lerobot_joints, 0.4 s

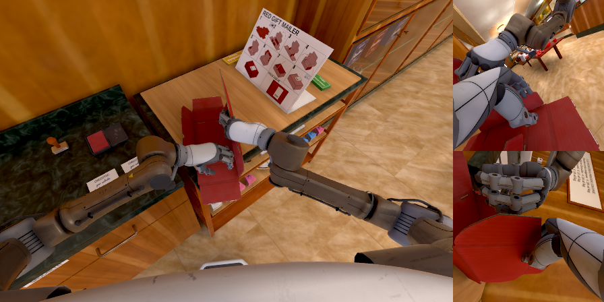R joints 15 40 -51 116 -23 -17 -8, 586 -68 204, 94 14 -33, -6 97 23, 0, tips 17 41 134, 26 51 134, 7 60 136, -10 68 131. L joints 22 36 -53 123 52 -44 -12, 458 -19 106, 6 -37 -93, -21 90 -37, 45, tips 14 -20 134, 25 -81 135, 7 -81 135, -12 -82 131. Torso joints 914. Base. Head -6 56. Camera 123 -7 712, 55 -5 -83, -10 -100 0
{"right_j1.pos": 15.4, "right_j2.pos": 39.7, "right_j3.pos": -50.8, "right_j4.pos": 115.7, "right_j5.pos": -22.8, "right_j6.pos": -17.0, "right_j7.pos": -7.8, "right_grip.pos": 0, "right_thumb_x.pos": 17.0, "right_thumb_y.pos": 41.1, "right_thumb_z.pos": 134.3, "right_index_x.pos": 26.0, "right_index_y.pos": 51.4, "right_index_z.pos": 133.5, "right_middle_x.pos": 6.6, "right_middle_y.pos": 60.1, "right_middle_z.pos": 136.4, "right_ring_x.pos": -10.0, "right_ring_y.pos": 68.2, "right_ring_z.pos": 130.8, "left_j1.pos": 22.4, "left_j2.pos": 36.2, "left_j3.pos": -53.0, "left_j4.pos": 122.7, "left_j5.pos": 51.6, "left_j6.pos": -43.8, "left_j7.pos": -11.8, "left_grip.pos": 43, "left_thumb_x.pos": 13.6, "left_thumb_y.pos": -20.3, "left_thumb_z.pos": 134.1, "left_index_x.pos": 24.7, "left_index_y.pos": -81.1, "left_index_z.pos": 135.2, "left_middle_x.pos": 6.7, "left_middle_y.pos": -81.5, "left_middle_z.pos": 135.0, "left_ring_x.pos": -11.6, "left_ring_y.pos": -81.7, "left_ring_z.pos": 130.9, "t1.pos": 913.9, "forward.pos": 0.0, "left.pos": 0.0, "turn_left.pos": 0.0, "pan.pos": -5.6, "tilt.pos": 56.1}

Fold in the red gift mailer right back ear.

{"right_j1.pos": 14.3, "right_j2.pos": 38.4, "right_j3.pos": -49.6, "right_j4.pos": 114.6, "right_j5.pos": -23.0, "right_j6.pos": -15.3, "right_j7.pos": -7.5, "right_grip.pos": 0, "right_thumb_x.pos": 26.0, "right_thumb_y.pos": 84.2, "right_thumb_z.pos": 110.3, "right_index_x.pos": 21.5, "right_index_y.pos": 40.1, "right_index_z.pos": 127.7, "right_middle_x.pos": 5.6, "right_middle_y.pos": 47.3, "right_middle_z.pos": 129.9, "right_ring_x.pos": -11.0, "right_ring_y.pos": 51.5, "right_ring_z.pos": 123.2, "left_j1.pos": 18.7, "left_j2.pos": 28.8, "left_j3.pos": -59.4, "left_j4.pos": 118.0, "left_j5.pos": 44.4, "left_j6.pos": -41.3, "left_j7.pos": -16.0, "left_grip.pos": 43, "left_thumb_x.pos": 13.9, "left_thumb_y.pos": -20.1, "left_thumb_z.pos": 134.1, "left_index_x.pos": 24.7, "left_index_y.pos": -81.1, "left_index_z.pos": 135.2, "left_middle_x.pos": 6.6, "left_middle_y.pos": -81.5, "left_middle_z.pos": 135.0, "left_ring_x.pos": -11.6, "left_ring_y.pos": -81.7, "left_ring_z.pos": 130.9, "t1.pos": 913.5, "forward.pos": 0.0, "left.pos": 0.0, "turn_left.pos": 0.0, "pan.pos": -5.6, "tilt.pos": 56.1}
